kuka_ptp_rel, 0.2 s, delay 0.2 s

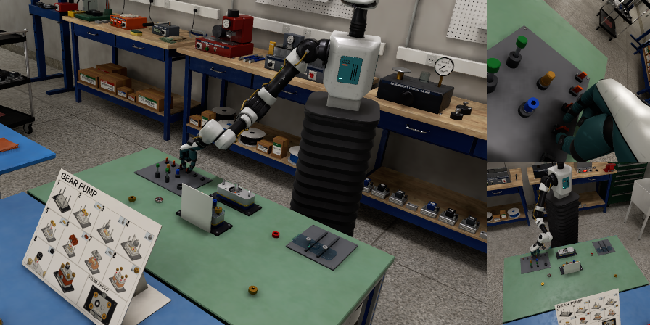R joints 6 34 74 -2 -93 105, 334 -586 33, 0 0 -100, -38 -92 0, 7, tips 15 32 124, 15 62 125, 7 44 74, -10 40 66, -22 39 60. Torso joints 451. Base. Camera 2000 6 905, -89 -19 -43, -25 96 9

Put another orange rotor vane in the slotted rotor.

GRIP(0.6)
SET_thumb({thumb_x -0.1, thumb_y 2.0, thumb_z 0.0})
SET_index({index_x 0.0, index_y -2.0, index_z 0.0})
